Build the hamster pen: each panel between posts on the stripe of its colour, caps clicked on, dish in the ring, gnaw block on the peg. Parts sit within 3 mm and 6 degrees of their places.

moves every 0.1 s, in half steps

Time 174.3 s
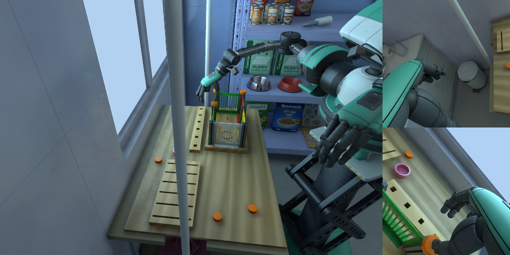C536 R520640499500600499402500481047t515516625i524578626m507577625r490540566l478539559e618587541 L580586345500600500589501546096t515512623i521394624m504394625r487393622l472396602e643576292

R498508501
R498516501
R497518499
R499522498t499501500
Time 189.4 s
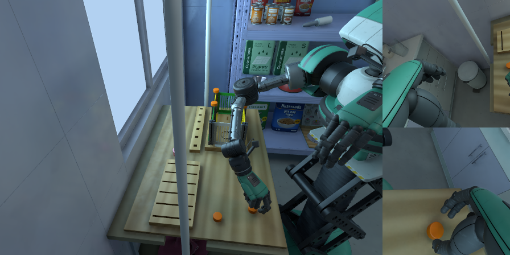C536 R553677377501600501565500424045t515517625i524577625m506577625r490540566l479539559e556616471 L580586345500600500589501546096t515512623i521394624m504394625r487393622l472396602e643576292

hold
hold
R498516501
R496530501
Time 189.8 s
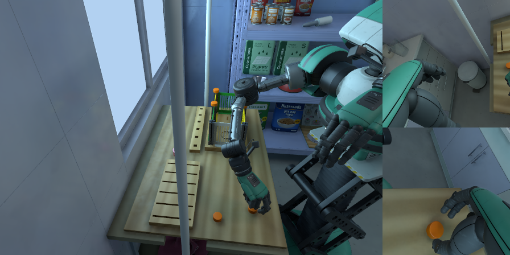C536 R553678377501600500565500424045t515517625i524577625m506577625r490540566l479539559e557617471 L580586345500600500589501546096t515512623i521394624m504394625r487393622l472396602e643576292

R498532501
R498526501499500503500
R501516502
R501506502
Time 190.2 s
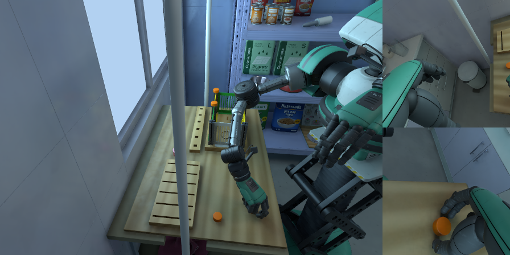C536 R552684377500600500565500424045t515517625i524577625m506577625r490540566l479539559e558619470 L580586345500600500589501546096t515512623i521394624m504394625r487393622l472396602e643576292

hold
Rt500499499
Rt500504499i499497500m500498500
Rt500506500i499495500m500495500
Rt500505500i500495500
Rt500504500i500495500m500496500
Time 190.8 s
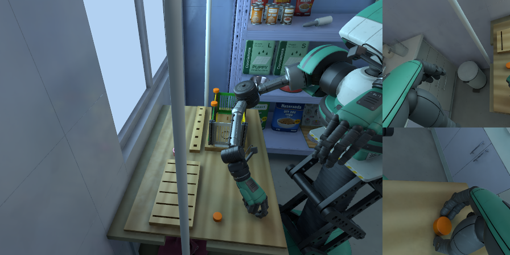C536 R552684377500600500565500424038t515521624i523574625m506574625r490540566l479539559e558619470 L580586345500600500589501546096t515512623i521394624m504394625r487393622l472396602e643576292

Rt500504500i500496500m500496500
Rt500504500i500496500m500496500
Rt500504500i500496500m500496500
Rt500505500i500496500m500496500
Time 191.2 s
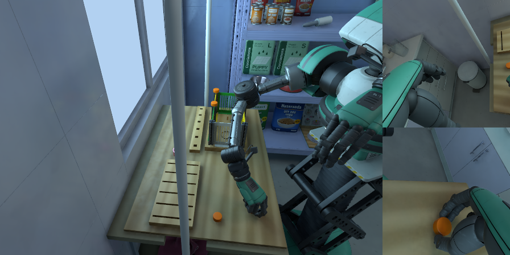C536 R552684378500600500565500424029t515524625i524568625m506568625r490540566l479539559e558619470 L580586345500600500589501546096t515512623i521394624m504394625r487393622l472396602e643576292

Rt500505500i500495500m500496500
Rt500502500i500499500m501500500
Rt501508498i500498499m500498499r500500499l500500499
Rt501513496i499496498m500496498r500500497l500500497
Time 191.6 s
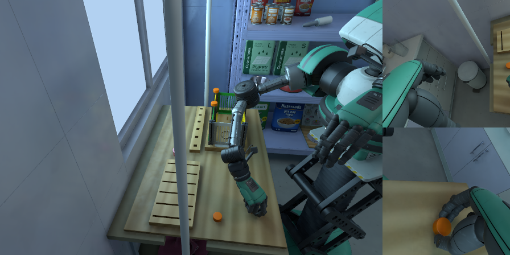C536 R552684378500600500565500424027t515525625i524566626m506567625r490540566l479539559e558619470 L580586345500600500589501546096t515512623i521394624m504394625r487393622l472396602e643576292

R501498502t501515495i499494498m500493497
R500484506t501513496i499493498r500500497l501501497
R501468519i499492498m500492497r500500497e493480522
R501452547r500500497l501501498e494472552
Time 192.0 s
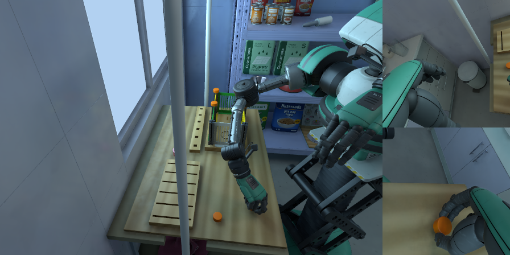C536 R552682378500600500565500424024t515528624i524566625m507567625r490540562l479540556e557617473 L580586345500600500589501546096t515512623i521394624m504394625r487393622l472396602e643576292

R503442576m499493498r500500497l500500498e500470579
R503438593499500498500e507468593
R501438600r500501497l500500498
R503438604
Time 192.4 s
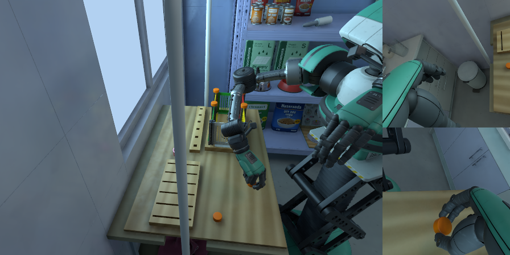C536 R554669395500600499565499424024t515527624i524566625m506566625r490540559l479540553e559611492 L580586345500600500589501546096t515512623i521394624m504394625r487393622l472396602e643576292

R503440604
R503442604t500513497r499501499l500501499
R503442604501500497500
R502442606e552460581
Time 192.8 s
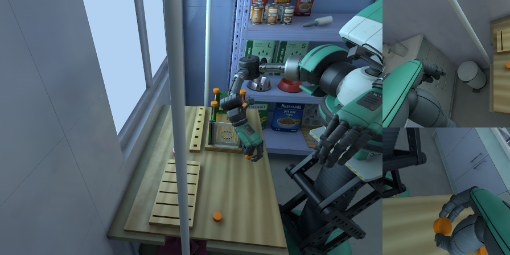C536 R555654420500600499565499424024t515527624i524566625m506566625r490541557l478541552e568604512 L580586345500600500589500546096t515512623i521394624m504394625r487393622l472396602e643576292

R502444606i499494499r500501499l500501499
R502446606
R502452608501500497500
R504462607
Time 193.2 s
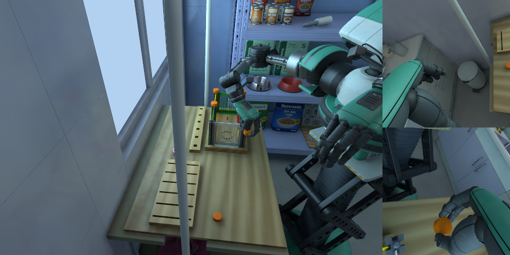C536 R556643443501600498565498424024t515527624i524566625m506566625r490542556l478542551e582596528 L580586345500600500589500546096t515512623i521394624m504394625r487393622l472396602e643576292

R503474599501498497500
R502492572
R500506540501500497500
R500508517
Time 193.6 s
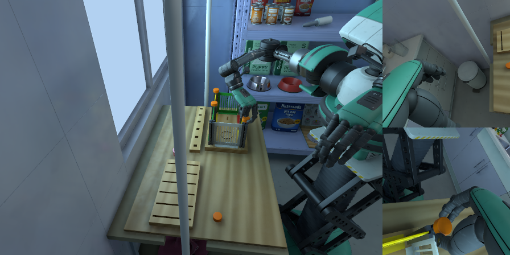C536 R557640458502600498565497424024t515527624i524566625m506566625r490542556l478542551e593593534 L580586345500600500589501546096t515512623i521394624m504394625r487393622l472396602e643576292

hold
hold
hold
hold
R498504501499500498500
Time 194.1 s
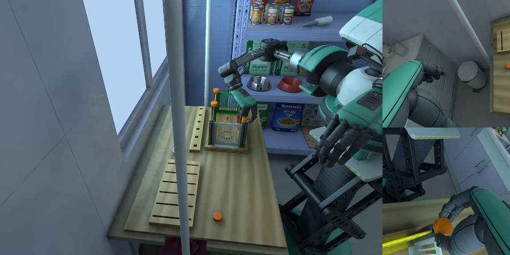C536 R557641459502600499565497424024t515527624i524566625m506566625r490542556l478542551e594593535 L580586345500600500589501546096t515512623i521394624m504394625r487393622l472396602e643576292

R498508501
R498510501499500498500
R498510501
R500510500
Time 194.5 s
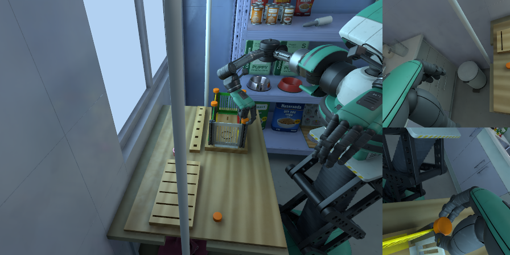C536 R557643459504600498565496424024t515527624i524566625m506566625r490542556l478542551e593593534 L580586345500600500589501546096t515512623i521394624m504394625r487393622l472396602e643576292

R500510500
R500508500
hold
hold
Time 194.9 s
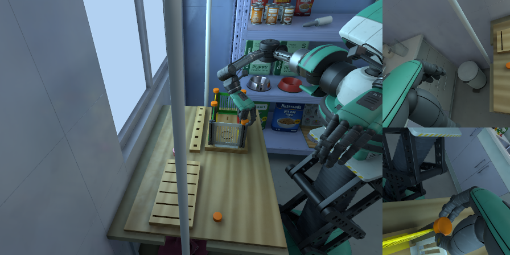C536 R557645459504600498565496424024t515527624i524566625m506567625r490542556l478542551e593593534 L580586345500600500589501546096t515512623i521394624m504394625r487393622l472396602e643576292

Rt500511498r500501500
R500498500t500504499i500497499m500497499
Rt500499500i500501500m500501500r500499500
R500498500r500499500
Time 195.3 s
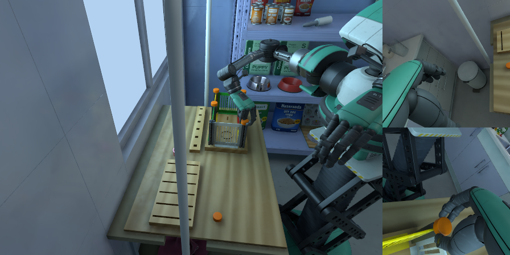C536 R557644459503600498565496424027t515526624i524567625m506568625r490542556l478542551e593593534 L580586345500600500589501546096t515512623i521394624m504394625r487393622l472396602e643576292

Rt500499500i500502500m500502500
R500498500t500498500i500502500m500502500
R500494500t500496500i500505500m500505500
R500490500t500492500i500509500m500508500r500498503l500499501
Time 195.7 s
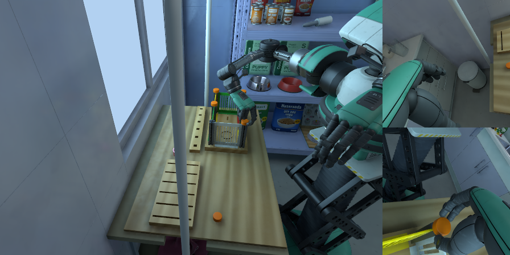C536 R557644459503600498565496424034t515523624i524571625m506572625r490542556l478542551e593593534 L580586345500600500589501546096t515512623i521394624m504394625r487393622l472396602e643576292

R502484499r500499506l501498505
R505480496r500499505l500498504
R512482487501500502500r500500503l501499506
R520486480501500504500m501501500r500500502l500499504
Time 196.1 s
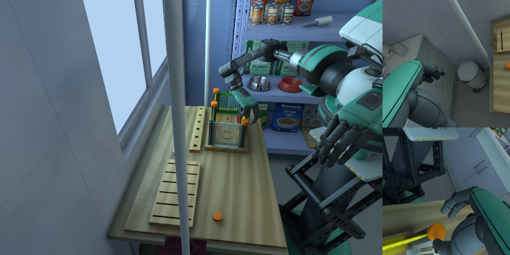C536 R558640458503600498565497424045t515517624i524577625m506577625r490540562l478540556e593593534 L580586345500600500589501546096t515512623i521394624m504394625r487393622l472396602e643576292

R523494476501500504500t500499500r500500502l501499504
R523500476501500504500r500500502l500500502
R515502484r500500502
Rr500500502
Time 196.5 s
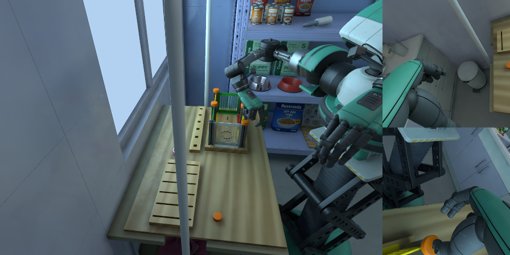C536 R562640453500600500565499424046t515516624i524577625m507578625r490540565l478539560e593593534 L580586345500600500589501546096t515512623i521394624m504394625r487393622l472396602e643576292

hold
hold
R500508500502500499500
R501516497
R501516497
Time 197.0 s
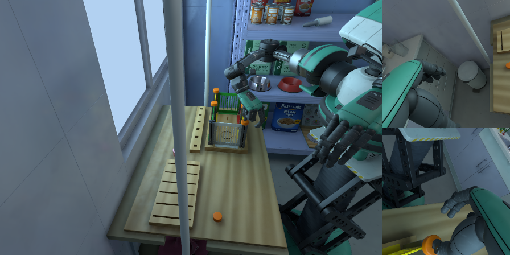C536 R562641453501600500565500424046t515516624i524577625m507578625r490540566l478539560e592593534 L580586345500600500589501546096t515512623i521394624m504394625r487393622l472396602e643576292

R502520499
R501524502
R501526502
Rt500502501
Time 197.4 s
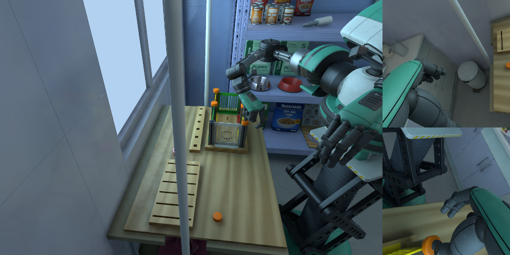C536 R563642453499600502565502424047t515515623i524577625m507578625r490540566l478539560e592593534 L581586345499600500589501546096t515512623i521394624m504394625r487393622l472396602e643576292

hold
hold
R499512503t500503502
R497496503
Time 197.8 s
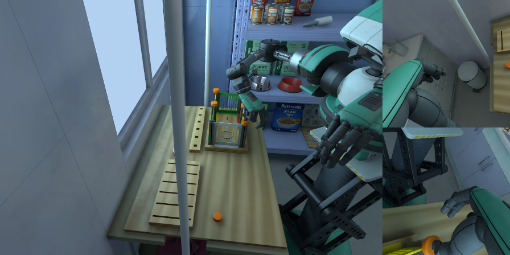C536 R563641453499600503565503424047t514516625i524577625m507578625r490540566l478539560e592593534 L580586345499600500589501546096t515512623i521394624m504394625r487393622l472396602e643576292

R496482500
R492470490
R484476463497504499500t500499499
R471494434498508501500e444510465
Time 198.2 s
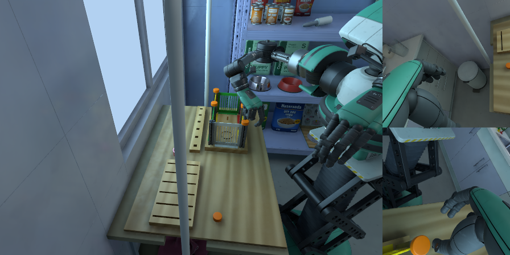C536 R560637448500600500563500423045t515517625i524577625m507578625r490540566l478539560e589594532 L580585345499600500589501546096t515512623i521394624m504394625r487393622l472396602e643576292

R459514413500510500500e427514448
R453528402500512500500
R454536400500512500500
R456540399498512501500
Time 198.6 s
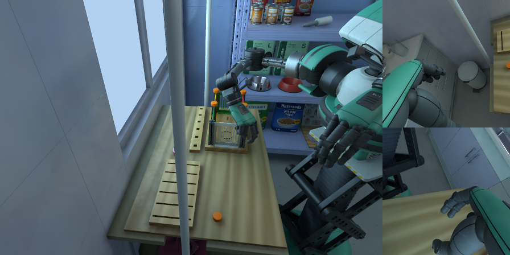C536 R550642430501600501558500418046t515516624i524577625m507578625r490540566l478539560e572598519 L580586345500600500589501546096t515512623i521394624m504394625r487393622l472396602e643576292

R456542401498512501500
R455544404499512503500
R455546404499512503500e456518418
R455548404499512503500
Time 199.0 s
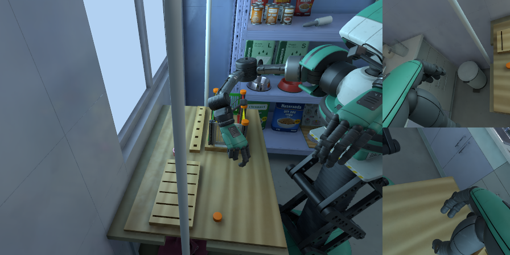C536 R540652409502600501550500414046t515516624i524577625m507578625r490540566l478539560e561604501 L580586345499600500589501546096t515512623i521394624m504394625r487393622l472396602e643576292

R455548404499512503500
R455548404499512503500
R455548404499512503500
R458550405499512503500
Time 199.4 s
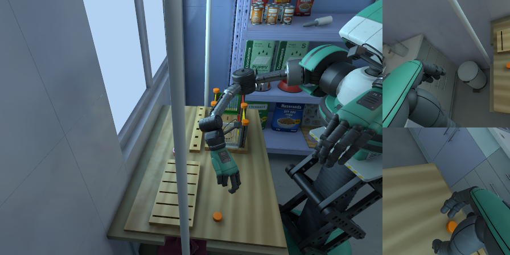C536 R528664386501600501542500409046t515516624i524577625m507578625r490540566l478539560e555609480 L580586345500600500589501546096t515512623i521394624m504394625r487393622l472396602e643576292

R459554409499510503500
R461554414499510503500e508516397
R470548438499508503500e510512419
R483540466e511512449
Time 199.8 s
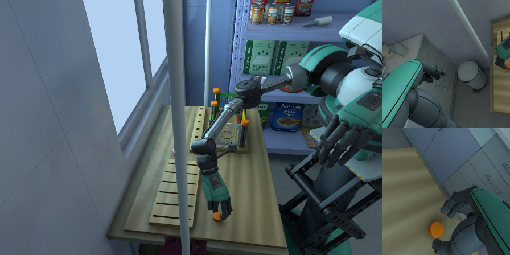C536 R521674371501600501536501407046t515516624i524577625m507578625r490540566l478539560e556612458 L580586345500600500589501546096t515512623i521394624m504394625r487393622l472396602e643576292

R492524486498502501500
hold
hold
R501500502
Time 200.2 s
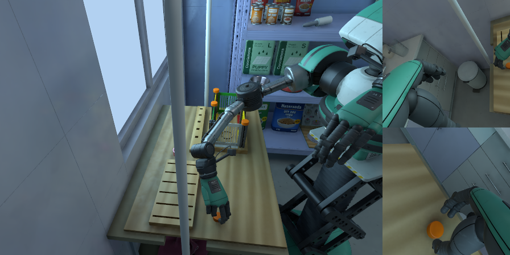C536 R520677370501600500535500406046t515516624i524577625m507578625r490540566l478539560e557614455 L580586345500600500589501546096t515512623i521394624m504394625r487393622l472396602e643576292

R500504500
R498516501
R498526501499500503500
R500530500
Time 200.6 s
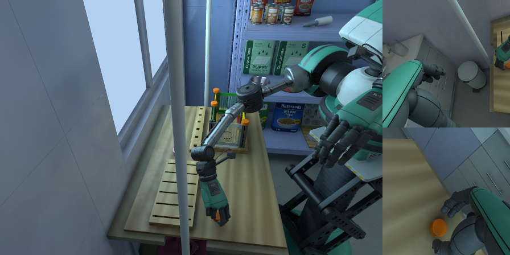C536 R520681370500600500535500406046t515516624i524577625m507578625r490540566l478539560e557615455 L580586345500600500589501546096t515512623i521394624m504394625r487393622l472396602e643576292

R500526500
R500514500
hold
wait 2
Rt500505500i500495500m500495500
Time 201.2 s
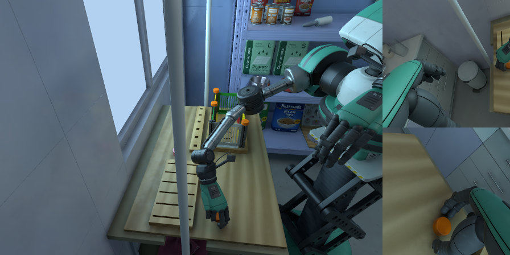C536 R520684370499600500535500406046t515516624i524577625m507577625r490540566l478539560e558617454 L580586345500600500589501546096t515512623i521394624m504394625r487393622l472396602e643576292

R500500500
Rt500505500i500495500m500495500
Rt500504500i500495500m500495500
Rt500504500i500495500m500495500
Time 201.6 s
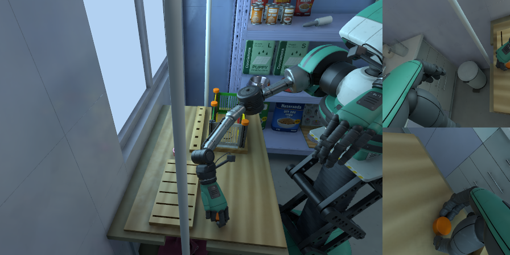C536 R520684370499600500535500406034t515522625i524571625m507571625r490540566l478539560e558617454 L580586345500600500589501546096t515512623i521394624m504394625r487393622l472396602e643576292

Rt500504500i500495500m500495500
Rt500505500i500495500m500495500
Rt500502500i500495500m500495500
Rt500503499i499498499m500499499
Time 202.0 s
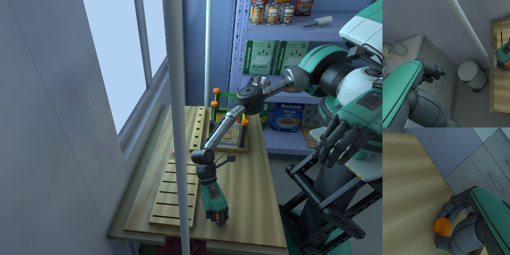C536 R520684370500600500535500406027t515524625i524566626m507566626r490540566l478539560e558617454 L580586345500600500589501546096t515512623i521394624m504394625r487393622l472396602e643576292

Rt501509498i499497499m500497499r500500499l501500498
Rt501515496i499495498m499495497r500500497
Rt501516496i499494498m499494498l501500497
R500492504i499492498m500493497r500500497
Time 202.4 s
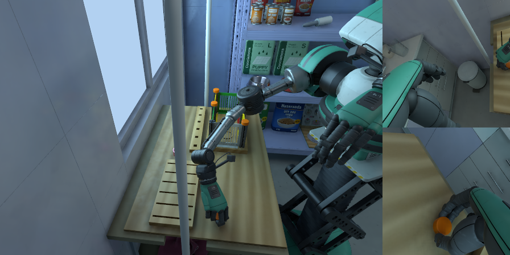C536 R520684370500600500535500406024t515527624i524566625m506566625r490540563l479539557e558617454 L580586345500600500589501546096t515512623i521394624m504394625r487393622l472396602e643576292

R500476511m500494498r500500497l500500498
R499460532t501510498i499494499m500496499r500500497l500500498
R501448564r500500497l500500498
R497444589m500495499r500500497l500501498e487474601
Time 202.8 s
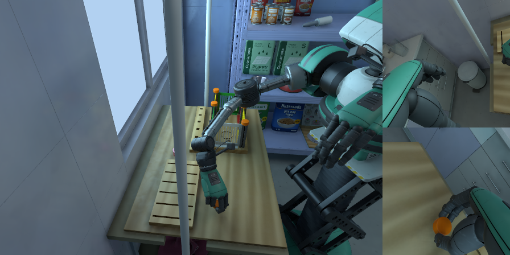C536 R520674379499600500535500406025t515526624i524566625m506566625r490540560l479540554e556614464 L580586345500600500589500546096t515512623i521394624m504394625r487393622l472396602e643576292

R498442601t501512497i499493498l500501498e495470605
R499444605499500498500t501514497m500494498r500501498l500501498e502472602
R499446605t501515496i499492498l500501498
R497448606i499493498
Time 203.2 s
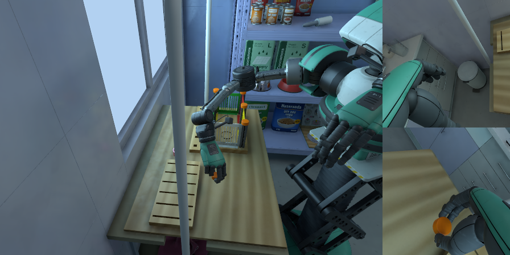C536 R520663402499600499535499406024t515526624i524565625m506565625r491541557l478541552e557608487 L580586345500600500589500546096t515512623i521394624m504394625r487393622l472396602e643576292

R497446606501500497500r499501499l500501499
R497448606
R498448608e530470574
R498450608499500498500r500502499
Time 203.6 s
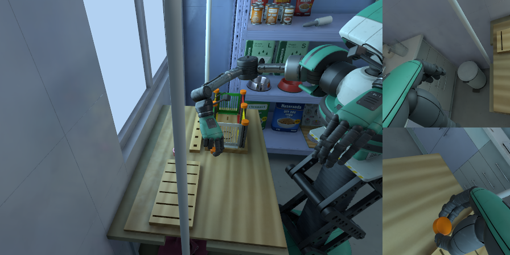C536 R520653422500600499535499406024t515527624i524566625m506565625r490542557l478542551e563603505 L580586345500600500589500546096t515512623i521394624m504394625r487393622l472396602e643576292

R498450608
R499456610
R497462612501498497500
R497468612500498496500
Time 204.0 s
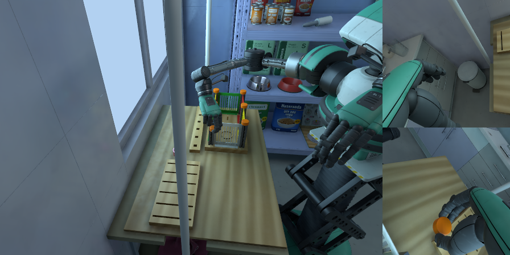C536 R521642448500600498535498406024t515527624i524566625m506565625r490543556l478542551e572599518 L580586345500600500589501546096t515512623i521394624m504394625r487393622l472396602e643576292

R498474608
R498488586
R500502556
R499508526
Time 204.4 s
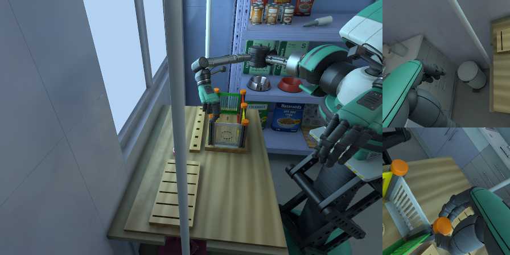C536 R521640464501600498535498406024t515527624i524566625m506565625r490543556l478542551e579597525 L580586345500600500589501546096t515512623i521394624m504394625r487393622l472396602e643576292

R499504509t501510498i499494499m500496499
hold
hold
hold
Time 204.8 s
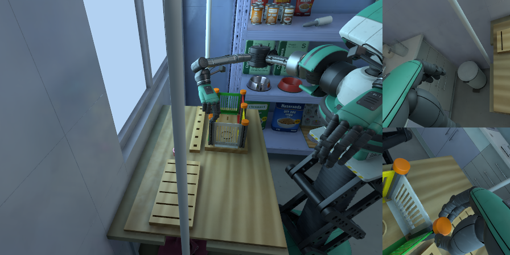C536 R521641465501600498535498407025t515526624i524566626m506566625r490543556l478542551e580597526 L580586345500600500589501546096t515512623i521394624m504394625r487393622l472396602e643576292

R499502498502500499500
R499506496508500499500e491494493
R498508494510500498500
R499510496
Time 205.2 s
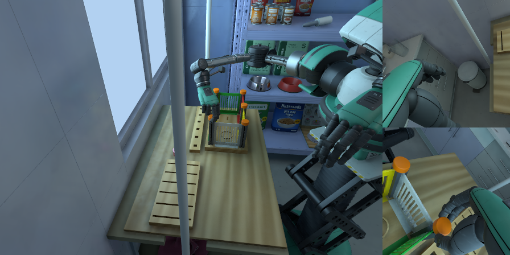C536 R521642464503600503535502407025t515526624i524566626m506566625r490543556l478542551e578596524 L580586345500600500589501546096t515512623i521394624m504394625r487393622l472396602e643576292

R502512499
R503510501
R501510502
R500506500
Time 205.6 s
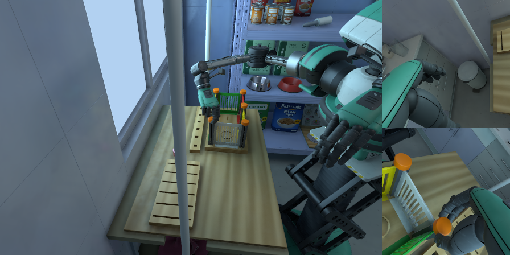C536 R521645464503600503535502406025t515526624i524566626m506566625r490543556l478542551e578597524 L580586345500600500589501546096t515512623i521394624m504394625r487393622l472396602e643576292

hold
hold
hold
Rt500507499i499496499m500497499
R500498500t500502500i500499500m500499500
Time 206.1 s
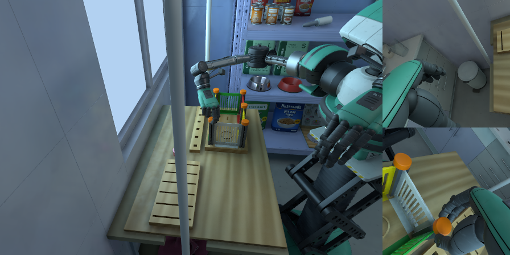C536 R521645464502600503535502406025t515526624i524566626m506566625r490543556l478542551e578597524 L580586345500600500589501546096t515512623i521394624m504394625r487393622l472396602e643576292

Rt500499500i500501500m500501500
Rt500499500i500502500m500502500
Rt500499500i500502500m500502500
R500498500t500498500i500503500m500503500
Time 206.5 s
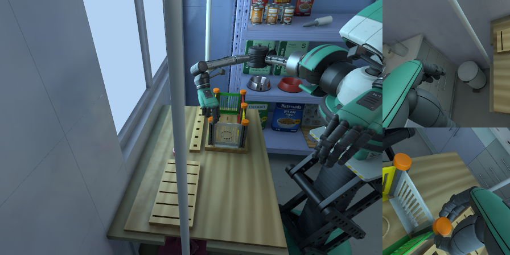C536 R521644464503600503535502406029t515524625i524568626m506568626r490543556l478542551e578597524 L580586345500600500589501546096t515512623i521394624m504394625r487393622l472396602e643576292

R500494500t500494500i500507500m500506500r500499502l500499501
R502490499t500492500i500509500m500509500r500498504l501498503
R502484499t500494500r500497505l501498506
R502478495r500499506l500500504
